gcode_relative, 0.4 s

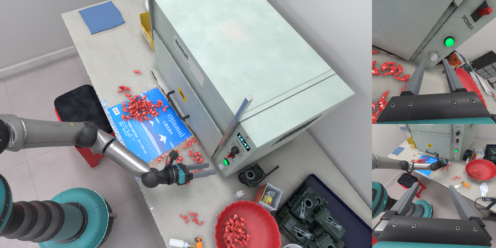R 402 -86 1162, -1 80 -60, 93 -21 -29, 80. L 588 359 841, 84 47 -27, 50 -50 70, 46. Camera 507 121 1699, -6 41 -91, 96 28 6

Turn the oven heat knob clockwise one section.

T1 G91 G1 X0.0 Y0.1 Z0.0
T2 G91 G1 X25.8 Y15.6 Z-9.4 A-0.1 B0.0 C0.5 S45.6
